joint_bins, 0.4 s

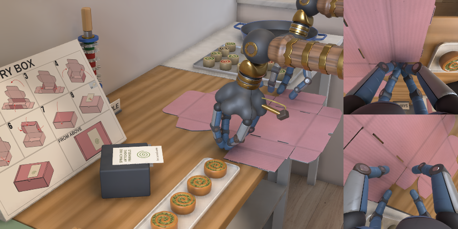R joints 24 3 -12 84 26 -83 -12, 593 -232 39, 16 40 -90, 99 -6 15, 90, tips 0 -55 179, 54 0 179, 0 54 179, -55 1 179. L joints -40 1 28 87 -3 -73 -32, 597 141 20, 25 0 -97, -69 70 -17, 0, tips 0 8 179, 11 -2 179, -1 -12 180, -12 -1 180. Torso joints 624. Base. Camera 158 1192 647, 45 -78 -43, -87 -50 -1

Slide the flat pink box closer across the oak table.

128 127 129 129 128 127 127 118 128 128 128 128 128 128 128 128 128 128 127 128 128 127 127 129 128 128 129 0 128 129 128 131 127 129 128 125 129 126 129 129 128 128 128 128
